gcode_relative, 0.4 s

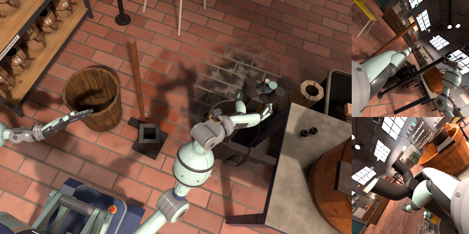R 741 -495 1047, 99 0 -11, -1 -100 -2, 72, tips 15 9 124, 21 103 125, 4 90 125, -12 89 121. L 468 47 800, -10 -100 0, -99 10 3, 28, tips 55 -104 75, 26 -140 101, 5 -154 102, -18 -145 97. Camera 291 -354 1719, 39 8 -92, 36 -93 7

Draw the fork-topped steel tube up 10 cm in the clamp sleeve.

T1 G91 G1 X1.1 Y0.4 Z2.4 A0.0 B0.0 C0.0 S63.6
T1 M100 (thumb) 0.0 4.1 0.0
T1 M100 (middle) 0.0 -6.0 0.0
T1 M100 (ring) 0.0 -6.0 0.0
T2 G91 G1 X0.0 Y0.0 Z0.0 A0.0 B0.0 C0.0 S28.8
